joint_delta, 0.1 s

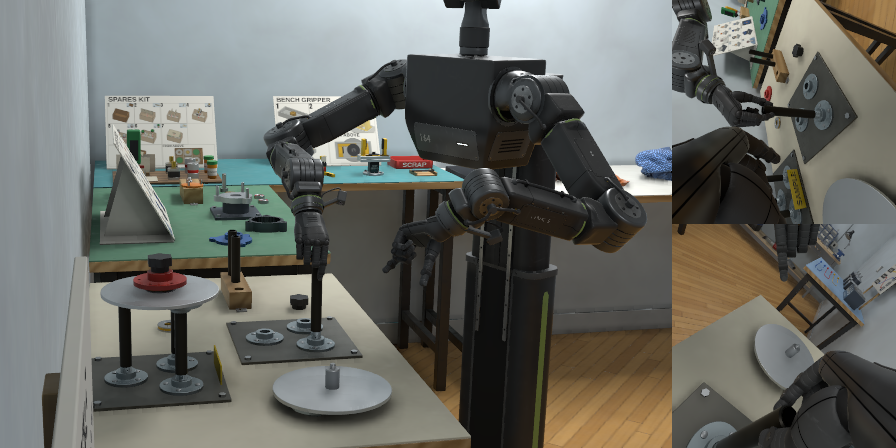R joints 62 21 -81 89 62 -51 3, 506 60 156, 0 0 -100, 43 90 1, 8, tips 14 25 106, 14 53 105, 5 38 58, -8 35 52, -18 34 47. L joints 3 48 0 111 80 -67 -87, 481 285 201, 57 0 -82, 0 100 0, 61, tips 13 11 103, 13 -89 104, 5 -37 63, -8 -34 56, -18 -33 50. Torso joints 829. Base. Camera 1575 1510 649, -59 -78 -21, -80 60 2

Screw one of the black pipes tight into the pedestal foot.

R500500500500500500500499t502500500i498502500r500500499l500500500 L501500499500500500501501t500500500i500500500m500500500r499500500l500500500 B500500500
